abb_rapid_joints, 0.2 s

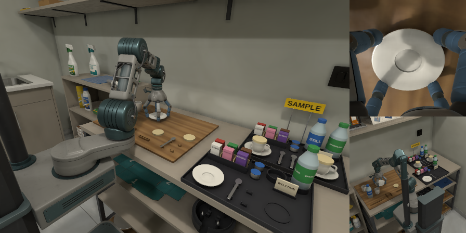R joints 22 -43 26 96 0 58 64, 599 85 900, 0 0 -100, 72 -69 0, 104, tips 0 -60 157, 61 0 158, 0 63 157, -62 0 158. Torso joints 548. Base. Camera -165 -596 1319, 75 54 -39, 59 -80 3
MoveAbsJ [21.6,-42.6,25.7,95.6,0.2,58.5,64.4], vmax, fine, tool0;
g_MoveTo 104.4;
Set_thumb [0.0,-60.1,157.2];
Set_index [61.2,0.0,157.5];
Set_middle [0.0,63.3,157.4];
Set_ring [-62.3,0.0,157.6];
Set_torso [547.6];
Set_base [0.0,0.0,0.0];

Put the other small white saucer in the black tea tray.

MoveAbsJ [22.8,-42.6,22.9,96.5,0.2,60.3,63.2], vmax, fine, tool0;
g_MoveTo 89.8;
Set_thumb [0.0,-47.8,156.1];
Set_index [44.1,0.0,155.6];
Set_middle [0.0,44.7,155.5];
Set_ring [-43.2,0.0,155.5];
